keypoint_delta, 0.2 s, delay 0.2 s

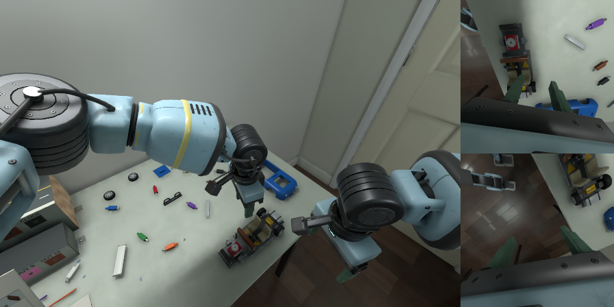R 207 451 185, 4 100 2, -31 -1 95, 90. L 38 474 322, 3 100 3, -33 -2 94, 50. Base. Head 0 42. Camera 574, 0 67 74, 100 0 0

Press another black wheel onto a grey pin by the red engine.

R500500500 L408500552534499500457500495 B500500500
